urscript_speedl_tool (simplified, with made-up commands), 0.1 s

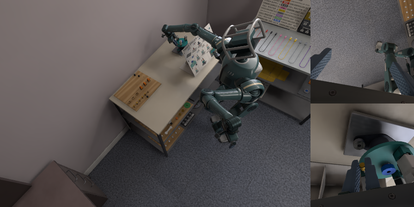R -7 1434 1526, 42 90 -7, 19 -1 98, 11. L 253 1170 418, 0 100 0, -21 0 98, 110. Base. Camera 1548, -13 85 50, 99 15 0

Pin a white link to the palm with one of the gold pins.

right: speedl(in_tool([-0.001, 0.000, 0.018, 0.00, 0.00, 0.00]), a=5)
right: rq_move(239)
left: speedl(in_tool([0.000, 0.000, 0.000, 0.00, 0.00, 0.00]), a=5)
left: rq_move(0)
set_base([0.000, 0.000, 0.00])
